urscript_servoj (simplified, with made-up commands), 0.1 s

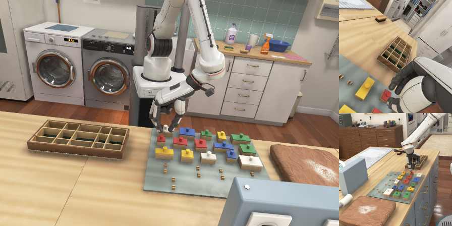R joints -10 22 113 -59 79 112, 533 -49 91, 0 0 -100, -23 -97 0, 17, tips 21 47 177, 34 85 178, 9 85 178, -14 57 94, -30 56 85. Torso joints 589. Base. Camera 1277 -278 579, -84 26 -48, 24 96 12
servoj([-0.1706, 0.3839, 1.9641, -1.0314, 1.3764, 1.9607])
rq_move(223)
set_thumb([0.021, 0.047, 0.177])
set_index([0.034, 0.085, 0.178])
set_middle([0.009, 0.085, 0.178])
set_ring([-0.014, 0.057, 0.094])
set_little([-0.030, 0.056, 0.085])
set_torso([0.589])
set_base([0.000, 0.000, 0.0000])

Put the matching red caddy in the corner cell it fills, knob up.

servoj([-0.1698, 0.3832, 1.9650, -1.0315, 1.3756, 1.9612])
set_little([-0.030, 0.056, 0.084])
set_base([0.012, 0.042, 0.0000])
